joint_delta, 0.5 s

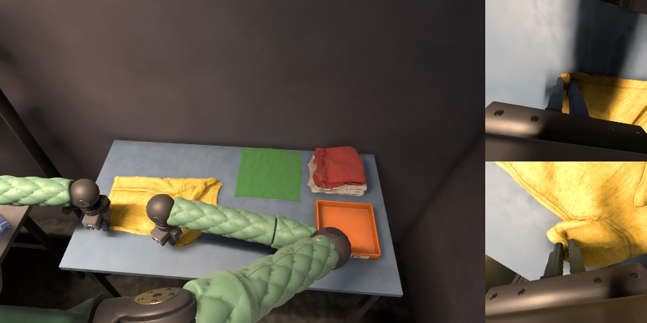R joints 37 54 -64 135 55 -96 26, 483 -201 15, 1 -1 -100, 72 -70 1, 11. L joints 82 33 -109 120 72 -73 -14, 576 34 14, 0 0 -100, 97 -24 0, 11. Torso joints 688. Base. Camera -86 -366 1097, 63 -9 -77, -15 -99 -1

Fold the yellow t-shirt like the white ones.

R497502501493506508493494 L498499499494500502496495 T499 B500500500
